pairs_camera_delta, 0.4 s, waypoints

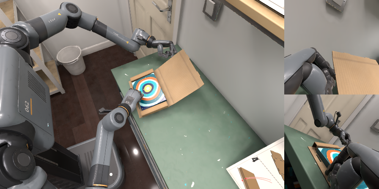R -31 17 873, 28 9 96, 37 -93 -2, 0, tips 23 43 81, 23 46 123, 6 44 75, -13 40 67. L 155 -185 900, 42 91 -6, -89 42 16, 0, tips 23 -44 81, 24 -49 124, 6 -44 75, -13 -40 67. Base. Camera 756, -6 -54 -84

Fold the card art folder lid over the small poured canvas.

R: position x=+5 y=+10 z=+15 rotation rx=-1.5 ry=-0.2 rz=+0.8 grip=+1 thumb thumb_x=+0 thumb_y=+1 thumb_z=+0 index index_x=+0 index_y=+2 index_z=+1 middle middle_x=+0 middle_y=+0 middle_z=+0 ring ring_x=+0 ring_y=+0 ring_z=+0 | L: position x=-59 y=-4 z=-40 rotation rx=+2.0 ry=-0.4 rz=+2.7 thumb thumb_x=+0 thumb_y=+0 thumb_z=+0 index index_x=+0 index_y=-3 index_z=+1 middle middle_x=+0 middle_y=+0 middle_z=+0 ring ring_x=+0 ring_y=+0 ring_z=+1 | base forward=+0 left=+0 turn_left=+0.0
